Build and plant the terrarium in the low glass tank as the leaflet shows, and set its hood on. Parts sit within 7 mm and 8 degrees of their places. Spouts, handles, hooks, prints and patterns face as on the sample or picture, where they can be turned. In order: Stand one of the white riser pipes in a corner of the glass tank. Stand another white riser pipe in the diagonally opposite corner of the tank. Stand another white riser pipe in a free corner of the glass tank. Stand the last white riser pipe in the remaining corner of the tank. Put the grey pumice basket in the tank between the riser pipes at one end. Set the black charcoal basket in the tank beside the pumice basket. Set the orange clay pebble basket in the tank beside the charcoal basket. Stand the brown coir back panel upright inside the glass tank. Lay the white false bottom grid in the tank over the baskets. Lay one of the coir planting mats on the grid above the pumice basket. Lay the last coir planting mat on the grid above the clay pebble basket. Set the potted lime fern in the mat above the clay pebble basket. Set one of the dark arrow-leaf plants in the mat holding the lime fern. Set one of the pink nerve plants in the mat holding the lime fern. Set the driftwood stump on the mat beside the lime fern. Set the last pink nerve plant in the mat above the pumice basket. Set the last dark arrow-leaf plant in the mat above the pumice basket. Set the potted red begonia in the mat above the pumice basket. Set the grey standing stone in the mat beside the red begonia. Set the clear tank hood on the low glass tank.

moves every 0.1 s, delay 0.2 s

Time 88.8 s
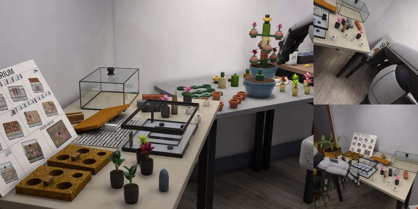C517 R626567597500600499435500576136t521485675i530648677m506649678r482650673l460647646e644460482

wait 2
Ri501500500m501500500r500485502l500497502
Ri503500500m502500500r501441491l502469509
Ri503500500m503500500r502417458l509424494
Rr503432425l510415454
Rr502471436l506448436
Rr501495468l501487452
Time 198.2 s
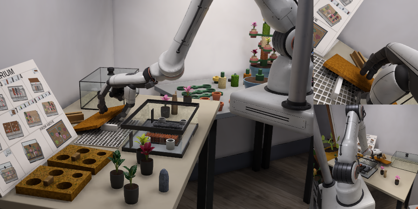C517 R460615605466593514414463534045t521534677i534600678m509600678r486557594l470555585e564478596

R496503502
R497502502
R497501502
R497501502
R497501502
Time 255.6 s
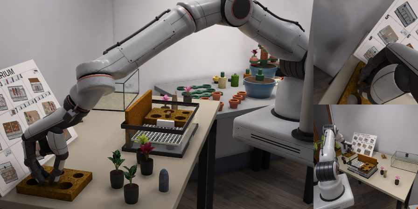C517 R430617486500600500404500527008t522551676i533580678m509580678r486558584l470557576e548514528

R501482501
R501478501r499502498l500501498
R502475502
R504471503
R508468508r500502499
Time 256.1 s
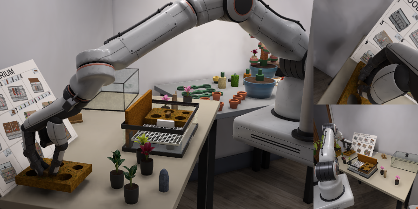C517 R431610486500600500404500527008t521551676i533580678m509580678r486560580l469559573e550511529

R514465514
R521466521
R527469526
R531473531
R533476533
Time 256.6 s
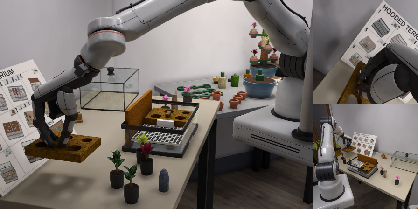C517 R438592494500600500404500527008t521551676i533580678m509580678r486561580l469559572e558498535

R535481534
R537484536
R537487537
R536489536501501499500
R537491536
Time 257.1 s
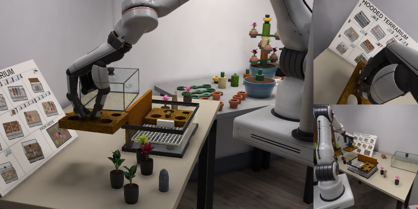C517 R457581512499600500404499527008t521551676i533580678m509580678r486561580l469559572e576480547

R537493537
R537495537
R537497537
R536499535
R533500533500501498500
